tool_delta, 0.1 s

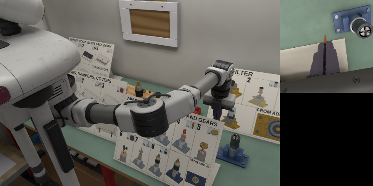R 258 638 746, 0 100 0, 85 0 -52, 2. Base. Camera 1638, -5 55 84, 100 9 0

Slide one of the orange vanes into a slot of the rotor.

R486552503500500499498 B500500500
